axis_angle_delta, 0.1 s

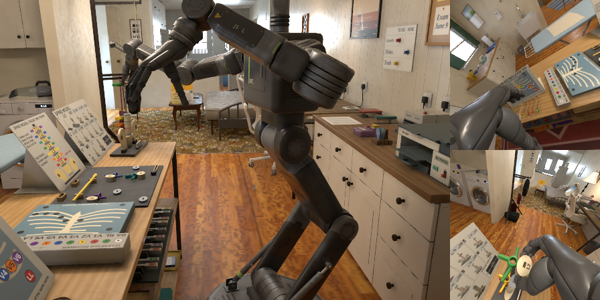R 452 -778 1119, 36 -12 -92, -33 -94 -1, 37, tips 16 20 124, 23 70 125, 6 73 125, -10 43 55, -22 42 51. L 420 349 1173, -1 3 -100, -100 0 1, 96, tips 15 12 123, 21 -106 124, 4 -106 125, -13 -107 122, -28 -104 102. Base. Camera 522 1195 1297, -28 -92 -27, -96 29 -2

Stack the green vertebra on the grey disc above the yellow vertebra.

right position: 0.3 -0.5 0.0; rotation: -0.87 -0.33 -0.37 0.3; gripper: 2.2; thumb: 0.2 2.6 -0.7; index: -0.2 -1.0 -0.3; middle: 0.0 -1.3 -0.4; ring: 0.0 0.0 0.0; little: 0.0 0.0 0.0
left position: -0.1 0.0 0.0
base: 0.0 0.0 0.0
